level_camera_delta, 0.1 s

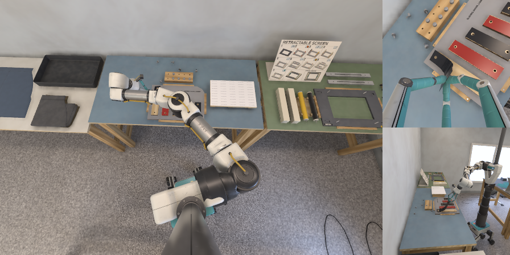R -302 958 640, 24 88 40, 8 39 -92, 0, tips 0 -5 199, 1 3 199, -6 4 199. Base. Camera 1135, 0 93 36, 100 0 0

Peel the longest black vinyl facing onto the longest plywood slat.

R505529472514497500531t500521491i476484487m525485487 B500500500
